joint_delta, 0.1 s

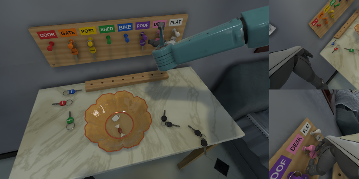R joints 118 32 -130 102 25 -75 -146, 693 -234 204, 93 26 -24, 19 -94 -28, 20, tips 17 22 106, 17 72 108, 6 43 74. L joints 82 92 -54 122 86 -71 23, 451 400 241, -1 0 -100, -99 15 1, 72, tips 15 12 123, 16 -105 124, 6 -45 81. Torso joints 232. Base. Head -13 49. Camera 176 -17 503, 64 -14 -75, -22 -98 0

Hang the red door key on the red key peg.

Rt500500500i500500500m500500500 L500500500500500500500499t500500500i500500500m500501495
